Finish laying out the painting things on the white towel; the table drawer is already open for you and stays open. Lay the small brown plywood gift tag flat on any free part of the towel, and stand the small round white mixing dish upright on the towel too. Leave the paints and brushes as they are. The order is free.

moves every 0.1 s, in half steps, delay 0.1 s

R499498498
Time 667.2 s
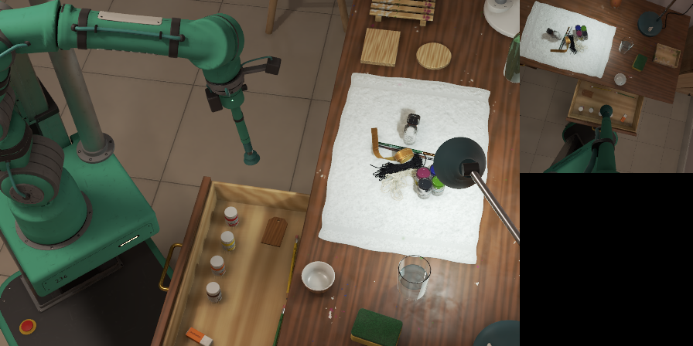C554 R477839506514599491519488403040e370754515

R503506496502500495500
R509520491505500484500
R514538484505498475500
R521554476504498469500
R529566472502498468500
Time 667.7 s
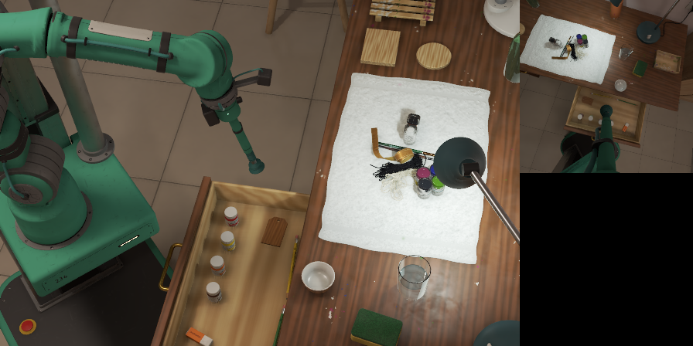C554 R479845504527596494519489402040e365755515

R530568471499500467500
R530568471496500466500
R528566470494500467500
R529566472493500468500
R530570471493502477500
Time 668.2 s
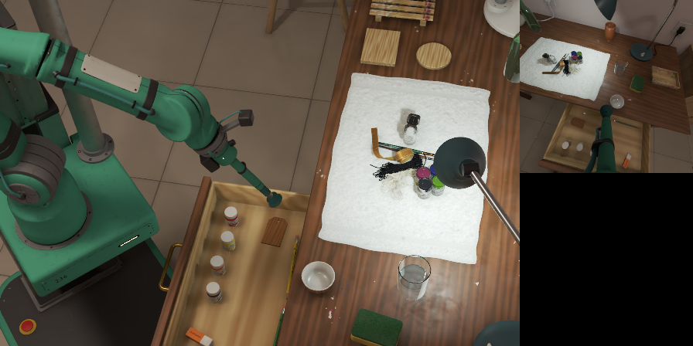C554 R488866495556583492514481403040e361760515

R531576469495502489500
R534578469496500506500
R534574469499500521500
R531570469503502528500
R529568469504502530500
